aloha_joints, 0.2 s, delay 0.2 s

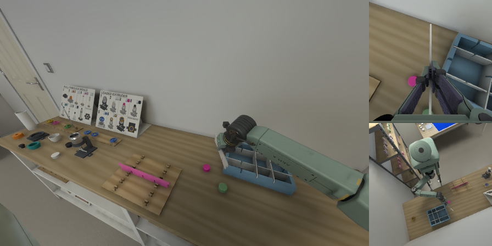R joints 58 100 -78 123 -95 69 40, 731 96 933, 46 26 -85, 49 -87 0, 3. Torso joints 618. Base. Camera 235 42 1370, 75 40 -53, 47 -88 0
[1.013, 1.742, -1.364, 2.143, -1.663, 1.210, 0.699, 0.03, 0.618, 0.000, 0.000, 0.000]

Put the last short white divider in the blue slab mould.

[1.045, 1.764, -1.409, 1.999, -1.726, 1.242, 0.820, 0.00, 0.618, 0.000, 0.000, 0.000]
